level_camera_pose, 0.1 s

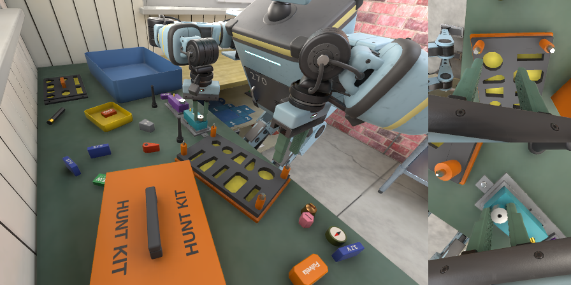R -22 358 594, 0 100 0, -100 0 -4, 20. L 183 282 337, 1 100 0, -83 1 -56, 45. Base. Camera 419, 4 62 78, 100 -7 0
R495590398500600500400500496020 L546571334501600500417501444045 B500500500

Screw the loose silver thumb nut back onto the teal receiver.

R495590398500600500409500540000
